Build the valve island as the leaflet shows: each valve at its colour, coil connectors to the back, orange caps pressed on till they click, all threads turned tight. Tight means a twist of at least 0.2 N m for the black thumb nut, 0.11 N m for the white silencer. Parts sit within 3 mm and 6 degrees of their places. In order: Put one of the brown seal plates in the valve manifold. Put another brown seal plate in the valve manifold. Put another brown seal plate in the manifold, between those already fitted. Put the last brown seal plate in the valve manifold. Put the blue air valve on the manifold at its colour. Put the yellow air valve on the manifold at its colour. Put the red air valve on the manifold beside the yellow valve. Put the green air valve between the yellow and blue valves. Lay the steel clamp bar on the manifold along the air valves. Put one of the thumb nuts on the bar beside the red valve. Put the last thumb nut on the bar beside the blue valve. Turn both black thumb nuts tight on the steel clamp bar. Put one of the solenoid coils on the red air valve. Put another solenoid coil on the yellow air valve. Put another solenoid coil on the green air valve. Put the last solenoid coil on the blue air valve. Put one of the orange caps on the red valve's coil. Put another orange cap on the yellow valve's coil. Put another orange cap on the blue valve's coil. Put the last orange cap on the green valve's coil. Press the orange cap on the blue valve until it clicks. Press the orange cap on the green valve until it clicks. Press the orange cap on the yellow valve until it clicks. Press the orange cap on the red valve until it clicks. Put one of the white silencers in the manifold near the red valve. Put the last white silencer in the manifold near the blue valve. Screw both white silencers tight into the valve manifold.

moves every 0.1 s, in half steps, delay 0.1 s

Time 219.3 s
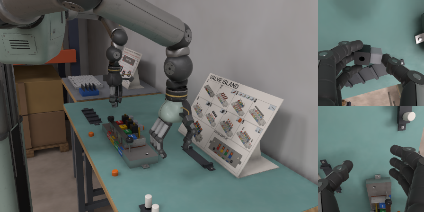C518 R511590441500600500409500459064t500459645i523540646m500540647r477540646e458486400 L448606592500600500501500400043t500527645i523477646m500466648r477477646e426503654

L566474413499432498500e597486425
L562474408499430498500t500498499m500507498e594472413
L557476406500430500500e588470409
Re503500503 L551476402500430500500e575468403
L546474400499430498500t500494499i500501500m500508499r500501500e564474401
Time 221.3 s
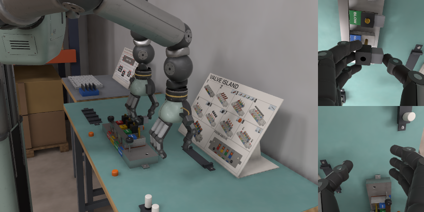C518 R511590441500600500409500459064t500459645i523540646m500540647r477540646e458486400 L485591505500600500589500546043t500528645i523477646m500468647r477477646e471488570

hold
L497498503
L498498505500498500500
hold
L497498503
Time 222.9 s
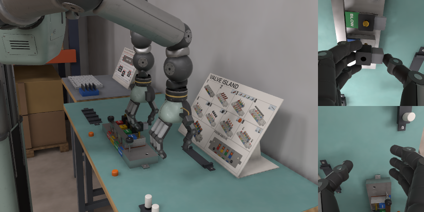C518 R511590441500600500409500459064t500459645i523540646m500540647r477540646e458486400 L485598505500600500590500543043t500529645i523477646m500469647r477477646e472492569

L496536501t500492498
L496526501i500501500m500510498r500501500
Lt500491498
L496500501
hold
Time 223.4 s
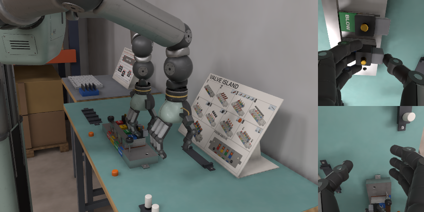C518 R511590441500600500409500459064t500459645i523540646m500540647r477540646e457486400 L485605505500600500590500543042t500529645i523477646m500469647r477477646e472497568

hold
Lt500496499m500505499
Lt500501500m500501500
Li500499500m500499500r500499500
hold
Lt500501500i500498500m500499500r500498500
L498498501i500498500m500498500r500498500
Lt500505500i500494500m500495500r500494500
L498494501t500509500i500489501m500492500r500489501
L497480503t500511500i500486501m500490500r500486501
L498462505500502500500t500507500m500494500
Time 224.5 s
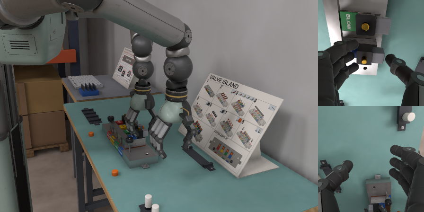C518 R511590441500600500409500459064t500459645i523540646m500540647r477540646e458486400 L485604505500600500590500543057t500536645i523469646m500462647r477469646e472497568

L497444520500512500500m500498500
L493436542500526500500m500501500
L490452573500548500500m500502500e496444564
L489476601500568500500i500499500r500499500e491452581
L488498615501576502500e488466589
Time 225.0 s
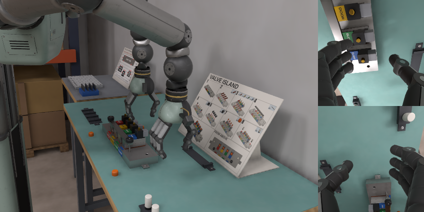C518 R511590441500600500409500459064t500459645i523540646m500540647r477540646e458486400 L484591517501600500599499517065t500541645i523461647m500459647r477461647e471485578

L487512613499576503500e484476584
L486518611499576503500
L488520610500576500500
L488532604500572500500
L488550593500564500500e481538572
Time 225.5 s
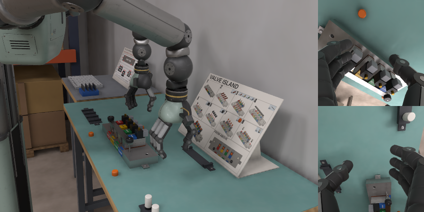C518 R511590441500600500409500459064t500459645i523540646m500540647r477540646e457486400 L482596547500600500585500448064t500541645i523460647m500459647r477460647e466478602

L490570566500546500500e489580563
L493578542500528500500e492600544
L496568523502514499500e496578523
L497548510e503544501
L497524499
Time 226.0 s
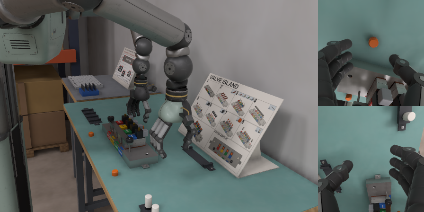C518 R511590441500600500409500459064t500459645i523540646m500540647r477540646e457486400 L480614561500600500565500424064t500541645i523460647m500459647r477460647e463496617

L497506499500500500500
L498498501
hold
Lt500498500i500502500m500502500r500502500
Lt500495500i500505500m500505500r500505500
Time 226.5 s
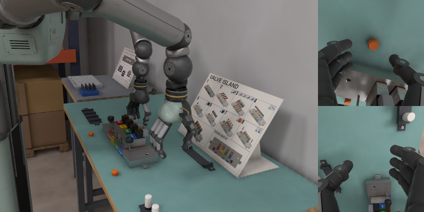C518 R511590441500600500409500459064t500459645i523540646m500540647r477540646e457486400 L480616560500600500565500424064t500541645i523460647m500460647r477460647e463498616

L498498501t500491500i500509500m500508500r500509500
Lt500489500i500511500m500510500r500511500
L498496501t500495500i500505500m500505500r500505500
Lt500495500i500505500m500506500r500505500
L499500503t500496499i500502499m500502499r500502499
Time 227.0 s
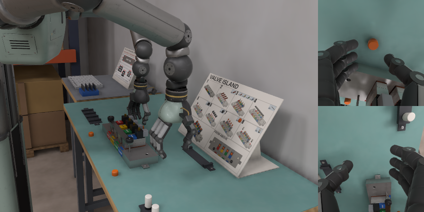C518 R511590441500600500409500459064t500459645i523540646m500540647r477540646e457486400 L480616560500600500565500424046t500532645i523470647m500469647r477470647e463498616

L506516504t500489498i500506499m500506499r500506499
L516532507t500499500i500501500m500501500r500501500e499534498
L510536504t500494499i500503500m500504500r500503500e496548501
L501532504t500503500i500499500m500500501r500499500
L497520503t500502500i500499500r500499500
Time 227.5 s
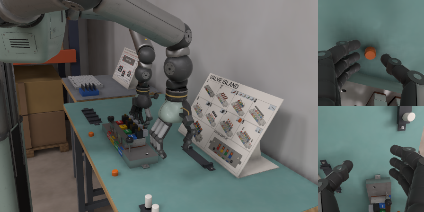C518 R511590441500600500409500459064t500459645i523540646m500540647r477540646e458485400 L482622561499600500565501424034t500526644i523474646m500474646r477474646e463504616

Lt500503501m500499500
hold
hold
Lt500499500i500501500m500502500r500501500
Lt500495500i500505500m500506500r500505500
Lt500491500i500508500m500509500r500508500
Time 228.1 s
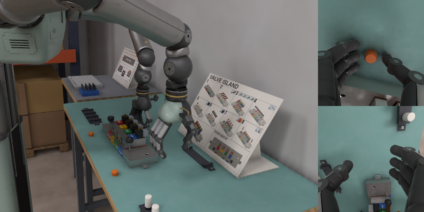C518 R511590441500600500409500459064t500459645i523540646m500540647r477540646e458485400 L483624561500600500565500424037t500528645i523473646m500473647r477473646e463506616

Lt500489500i500510500m500511500r500510500
Lt500489500i500511500m500505500r500511500
Lt500495500i500504500m500506500r500504500
Lt500501499i500504500m500501499r500504500
Lt500496498i500500499m500505498r500500499
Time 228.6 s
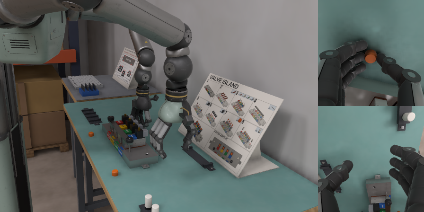C518 R511590441500600500409500459064t500459645i523540646m500540647r477540646e458485400 L483624561500600500565500424018t500518646i523485646m500482647r477486646e463506616

Lt500491497i500502499m500506498r500502499
Lt500487496i500503499m500507498r500503499
L498496501t500489496i500503499r500503499
L498478501m500510497r500503499
L496454500500496500500i500502499m500513496
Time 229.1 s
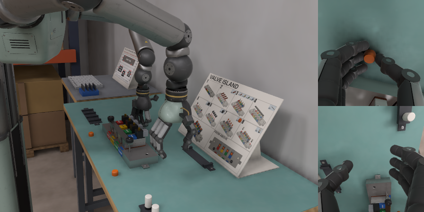C518 R511590441500600500409500459064t500459645i523540646m500540647r477540646e458485400 L483624561500600500565500424017t500515644i523488645m500480648r477488645e463506616

L491426493500484500500t500493498
L483408483500468500500i500501500
Re504502505 L471406466500442500500e501458497
L461414451500416500500e507470484
L454434445500404500500e512482476
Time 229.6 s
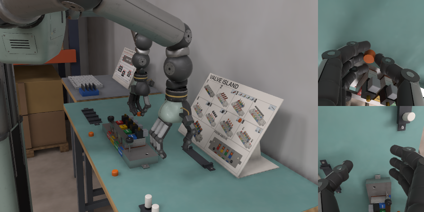C518 R511590441500600500409500459064t500459645i523540646m500540647r477540646e457485400 L479604557500600500582500443016t500514644i523490645m500481648r477490645e462496618

L454450443500400500500e517488461
L455462447501402502500e519474451
L459472452501410502500e519464445
L469498465500436500500e515476457
L480520482500464500500e510500472
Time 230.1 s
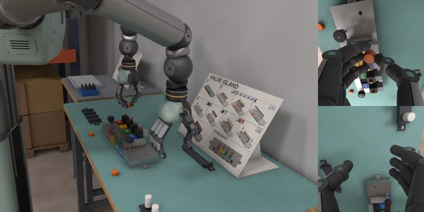C518 R511590441500600500409500459064t500459645i523540646m500540647r477540646e458485400 L468591542500600500596500529016t500514644i523490645m500481648r477490645e466489608

L491516495500482500500e505510491
L496506501e501508497
hold
hold
L499502503
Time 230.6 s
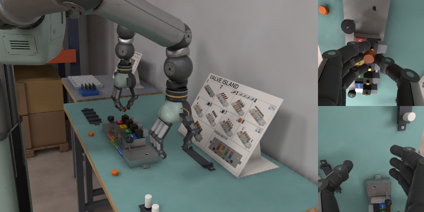C518 R511590441500600500409500459064t500459645i523540646m500540647r477540646e458486400 L465594539500600500589500545016t500514644i523490645m500481648r477490645e468489604

L501508504m500514495r500501500
L501512504
L501512504
L501512502
L499514503
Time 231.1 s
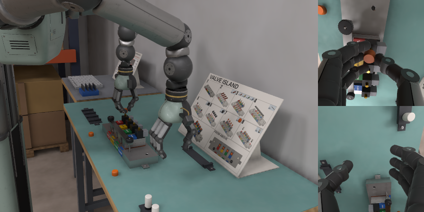C518 R511590441500600500409500459064t500459645i523540646m500540647r477540646e458486400 L466596540500600500589500545016t500515644i523490645m500481648r477491645e468491604

L496514501
L496514501
L498510501
L496506501
L496502501
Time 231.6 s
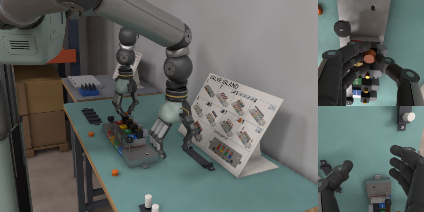C518 R511590441500600500409500459064t500459645i523540646m500540647r477540646e457486400 L466600540500600500589500545016t500515645i523490645m500481647r477491645e468493604

hold
hold
Lt500496499m500507498
Lt500499500m500500501
Lt500501500i500499500m500499500r500499500
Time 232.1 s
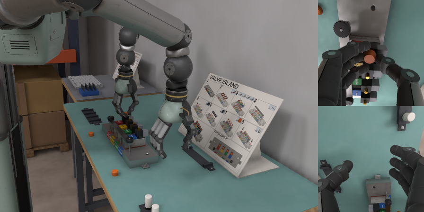C518 R511590441500600500409500459064t500459645i523540646m500540647r477540646e457486400 L466600540500600500589500545016t500515645i523490645m500481647r477491645e468494604

L498498501
Lt500501499i500498500m500499499r500498500
Li500498500r500498500
Lt500505499i500494500m500495499r500494500
L497494503t500510500i500489501m500493500r500489501
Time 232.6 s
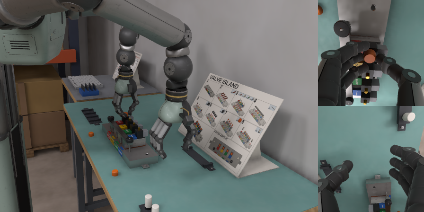C518 R511590441500600500409500459064t500459645i523540646m500540647r477540646e457486400 L466600539500600500589500545021t500518645i523489645m500479647r477489645e468494604

L497480503t500511500i500487502m500492500r500486502
L492464501500504500500m500495500
L466458501500520500500t500504500i500494501m500499500
L435462498500538500500r500497500
L410494497500552500500i500498500r500498500e506492478
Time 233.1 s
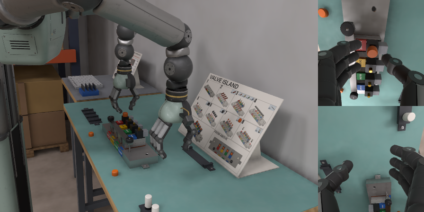C518 R511590441500600500409500459064t500459645i523540646m500540647r477540646e457485400 L463594539500600500592500539039t500528645i523475647m500472647r477475646e467489604

L397526496500562500500m500501500e514518464
L395546497501564502500e517542450
Re504498505 L402554496501560502500e516556444
L419566496498548501500e510568451
L439574499498534501500e501574461
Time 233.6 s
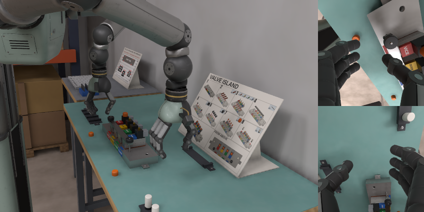C518 R511590441500600500409500459064t500459645i523540646m500540647r477540646e458485400 L437601538500600501599500485038t500529645i523473647m500473647r477473646e471496593

L466564501500518500500
L486546501500508500500
L494526502
L499508503
hold
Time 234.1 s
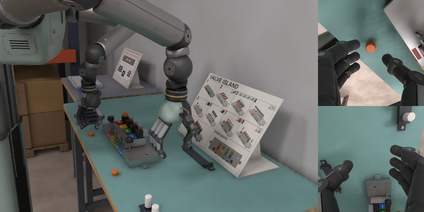C518 R511590441500600500409500459064t500459645i523540646m500540647r477540646e458485400 L429616538500600500595500467038t500529645i523473647m500473647r477473646e471510587

hold
L497516503
L498532505
L497536503
L499530503
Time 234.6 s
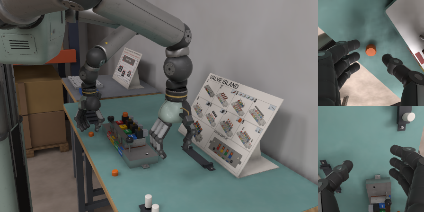C518 R511590441500600500409500459064t500459645i523540646m500540647r477540646e458485400 L429619538500600500595500468038t500529645i523473647m500473647r477473646e470513588

L499518503499498498500
hold
hold
hold
L498498501t500497500i500503500m500504500r500503500
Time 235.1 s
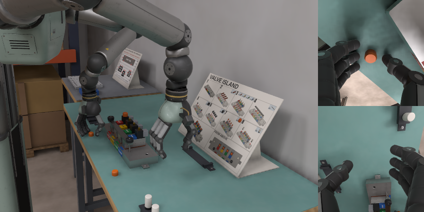C518 R511590441500600500409500459064t500459645i523540646m500540647r477540646e458485400 L429624538500600500595500468038t500529645i523473647m500473647r477473646e469517588

Lt500494500i500507500m500508500r500507500
Lt500490500i500510500m500510500r500510500
Lt500489500i500511500m500511500r500511500
Lt500490500i500505500m500506500r500505500
Lt500498500i500505500r500505500
